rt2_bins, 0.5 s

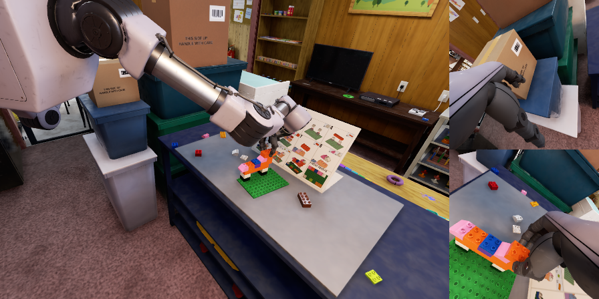R 423 -587 134, -1 0 -100, 75 66 -1, 30, tips 16 22 124, 22 67 125, 5 67 125, -12 42 57, -28 39 51. L 470 275 352, 0 0 -100, -100 0 0, 96, tips 15 12 123, 26 -105 124, 5 -106 125, -16 -106 122, -40 -102 103. Base. Camera -405 -526 642, 84 13 -53, 18 -98 5

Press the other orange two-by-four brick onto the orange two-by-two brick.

0 137 138 155 128 128 117 113 128 118 128 129 140 128 128 141 128 128 127 132 128 126 132 128 128 128 128 128 128 0 128 128 128 128 128 128 128 128 128 128 128 128 128 128 128 128 128 128
